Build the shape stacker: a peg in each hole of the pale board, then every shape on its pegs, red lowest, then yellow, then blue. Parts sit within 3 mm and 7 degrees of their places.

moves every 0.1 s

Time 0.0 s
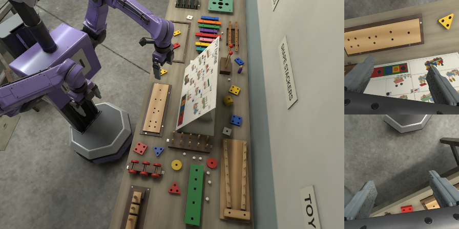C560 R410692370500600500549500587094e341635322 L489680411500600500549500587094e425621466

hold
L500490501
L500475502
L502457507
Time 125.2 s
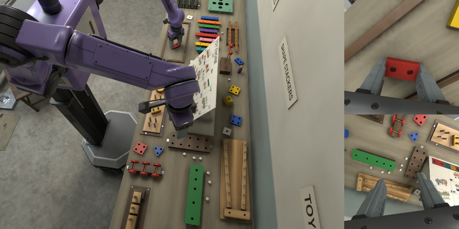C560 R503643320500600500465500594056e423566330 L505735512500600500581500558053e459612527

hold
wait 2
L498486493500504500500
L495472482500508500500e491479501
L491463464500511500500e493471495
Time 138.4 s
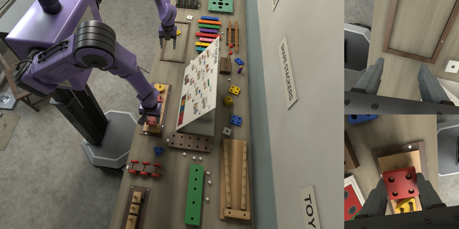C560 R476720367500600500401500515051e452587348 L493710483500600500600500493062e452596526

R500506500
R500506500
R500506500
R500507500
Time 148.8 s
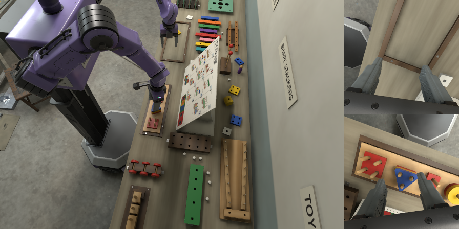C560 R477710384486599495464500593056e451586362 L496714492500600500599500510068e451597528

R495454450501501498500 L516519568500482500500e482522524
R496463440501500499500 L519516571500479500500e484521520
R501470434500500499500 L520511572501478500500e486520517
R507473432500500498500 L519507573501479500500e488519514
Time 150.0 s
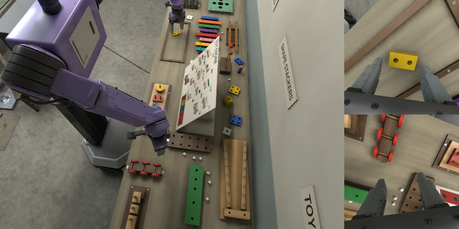C560 R486696323499600500465499594056e430577318 L507727541500600500584500554068e445616539

R501521496 L500500501
hold
hold
hold
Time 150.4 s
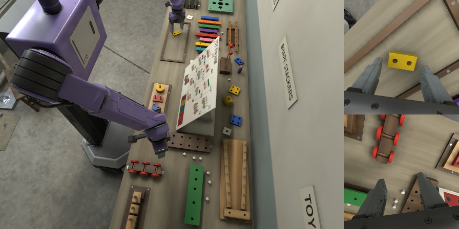C560 R486700322500600500465500594056e433580317 L507727542500600500584500554068e444616539

hold
hold
L500504501
L500510502
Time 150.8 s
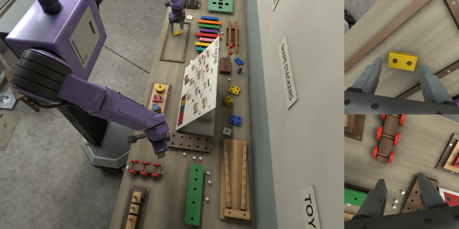C560 R486700322500600500465500594056e433580317 L507727542500600500584500554068e445616539

L500515501500499500500
L500518500
L500516500
L500512500
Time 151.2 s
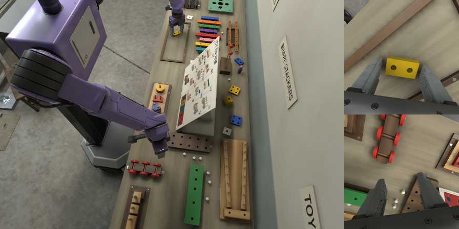C560 R486700322500600500465500594056e433580317 L507734542500600500583500555068e448619537

L499506500
hold
hold
L500500500500500500475
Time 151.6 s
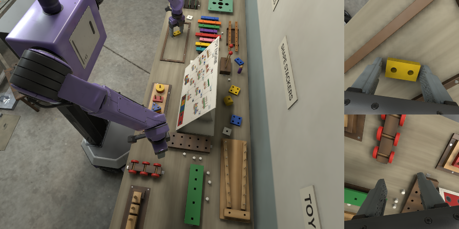C560 R486700322500600500465500594056e433580317 L507735542500600500583500555068e449619537

hold
hold
hold
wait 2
L499484494500504500500
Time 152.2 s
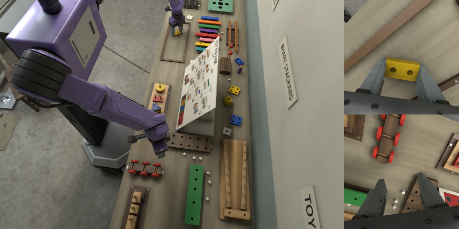C560 R486700322500600500465500594056e433580317 L507735542500600500583500555053e449619537

L498470485500508500500e485484507
L497462465500511500500e485477505
L493466447500511501500e492474499
L491473434500509501500e504472490
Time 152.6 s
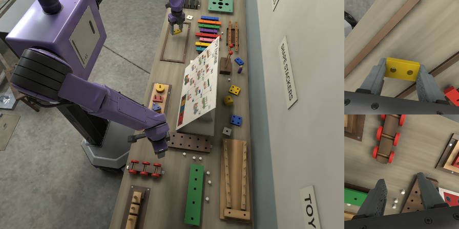C560 R486700323500600500465500594056e433580317 L506725534501600500588500547053e444612538

L491481428500508501500e512472484
L490487426500507500500e520475478
R500500500 L489490425499506500500e524476473
L488491425499507500500e526479469
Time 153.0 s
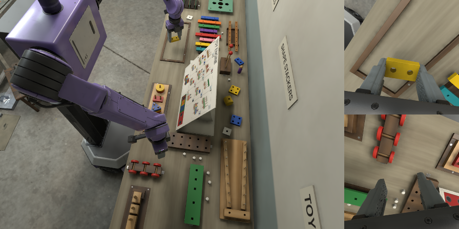C560 R486700322500600500465500594056e433580317 L502718505501600500593499537053e450602531

L487492425499507500500e527482466
L485493424499509500500e528485462
L484493424499509500500e527486459
L483493425499510501500e526488455
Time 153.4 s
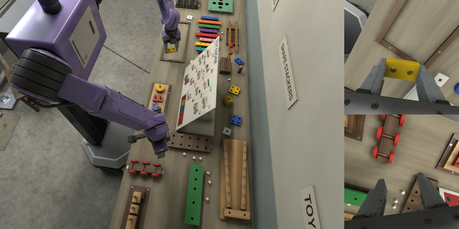C560 R486700322500600500465500594056e433580317 L497715477501600500596499527053e461595517

L483492425499511501500e524490453
L482492425499511501500e522493450
L482493425499511500500e519495448
L482494425499511500500e516498447
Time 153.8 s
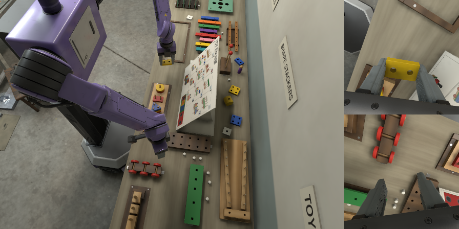C560 R486700322500600500465500594056e433580317 L492712453500600500599500515053e469592498

L482495425499511500500e514501446
L483496424499511500500e512506446
L482498425499511500500e509509446
L484503429499511500500
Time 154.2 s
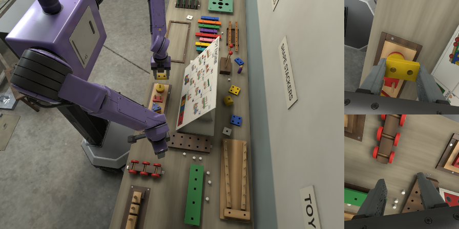C560 R486700322500600500465500594056e433580317 L486710426501600500600499501053e473593478

L485508437499510500500
L489515455499509501500
L493518473499507501500
L497514488
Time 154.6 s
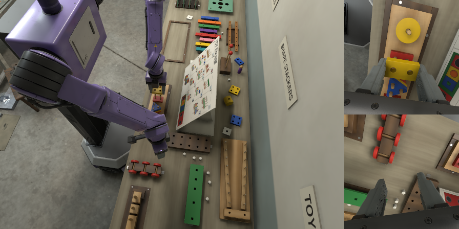C560 R486700322500600500465500594056e433580317 L481715405500600500599500488053e475599463

hold
hold
hold
hold
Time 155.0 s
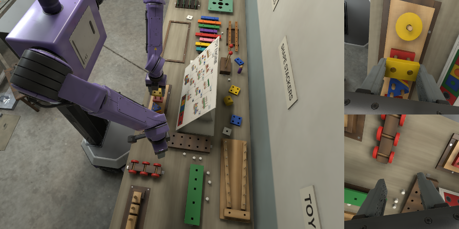C560 R486700322500600500465500594056e433580317 L481716404500600500599500487053e475600461

L500500500
L501502500
L501504501
L500506501
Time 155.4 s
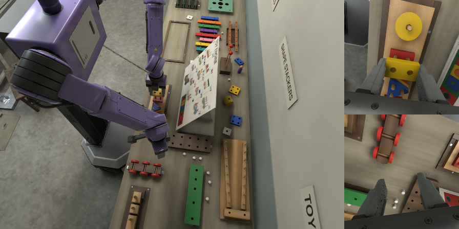C560 R486700322500600500465500594056e433580317 L481717404500600500599500487053e475601461

L499506500
L499506499
L500506500
L501506500
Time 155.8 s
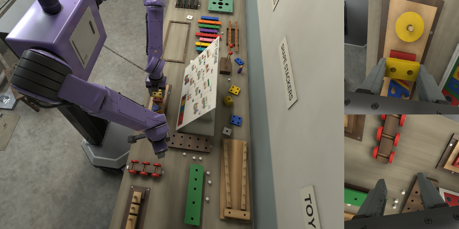C560 R486700322500600500465500594056e433580317 L481719404500600500599500486053e476602460

L501506500e502506500
L500507500e502506500
L499507500e502505499
L499507500e501504498
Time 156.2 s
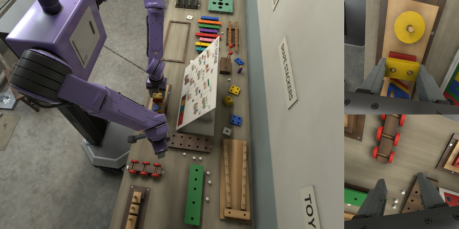C560 R486700322500600500465500594056e433580317 L481722404500600500599500486053e476605460

L500506500500500499500
L500507501
L500506500
L500506500
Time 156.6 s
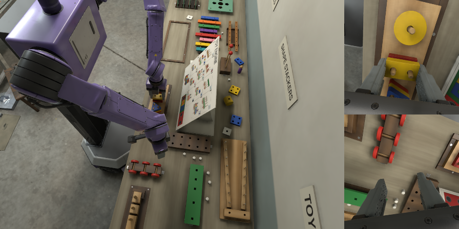C560 R486700322500600500465500594056e433580317 L481724404501600500599499486053e476606459

L500506500
L500506500
L500504500
hold
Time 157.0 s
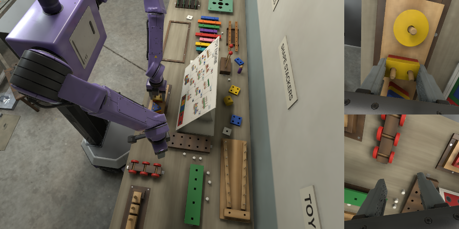C560 R486700322500600500465500594056e433580317 L481727404501600500599499487053e477607458

hold
L500500500500501500510
L500500500500501500509
hold
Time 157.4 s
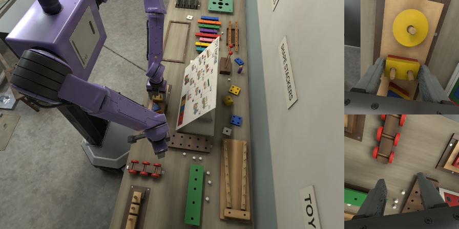C560 R486700322500600500465500594056e433580317 L481727404501600500599499486062e477607458

hold
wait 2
R500487500 L500483500
R501474499 L500466499
R505459495 L500449494e493470517
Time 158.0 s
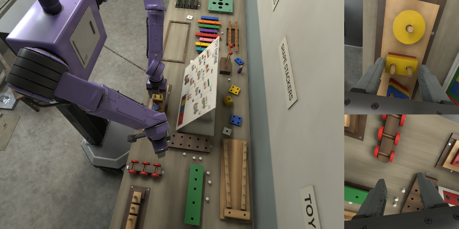C560 R486698322500600500465500594056e430578317 L481723404501600500599499486062e476603459

R509455492 L498443490e492471516
R518463489 L498446485
R526478489 L498455485500499501500
R532498494 L500466495
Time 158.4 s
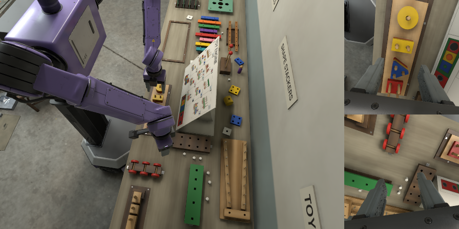C560 R492682319500600500465500594056e426575316 L480702399501600499599499486062e473593464

R534514500 L501476506
R528530505 L502493514
R519540506 L501510516
R509541504 L501522511
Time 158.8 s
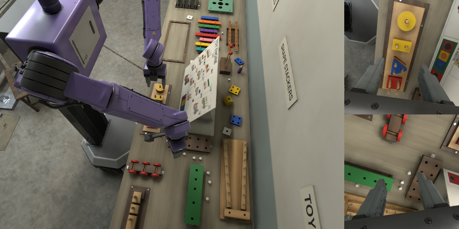C560 R501689319499600500465500594056e437583318 L481696402500600499599500486062e471590468

R504534501 L500525505e507514497
R501520499 L500517501
R500509500 L499508500
hold
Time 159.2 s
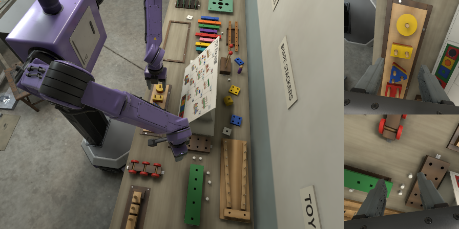C560 R503700319500600500465500594056e442588318 L481704404500600499599500487062e473594467

hold
hold
B501500499
B505500491
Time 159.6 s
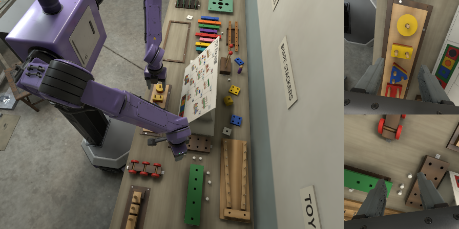C560 R503700320500600500465500594056e442588318 L481704404500600499599500486062e473594467

B512500477
R500500499 B521499460
R500501497 L502501498 B529499446
B534498437
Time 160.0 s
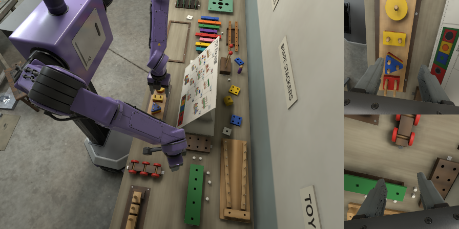C560 R499700306500600500475500597056e439588311 L486704393500600499597499476062e486594456

B537498431
R499501499500501500500 L499500499500501500500 B538498429
B537498433
B533498439
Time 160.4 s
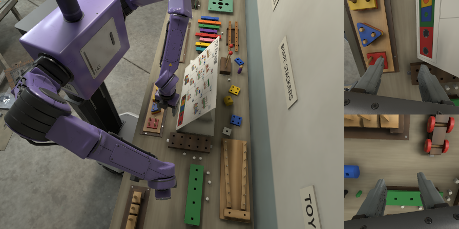C560 R490700281500600500496500600056e431588299 L495704368500600499590500456062e507594430

R500499501 B527499450
B519499465
R500498502 L499499502 B510500482
R500498503
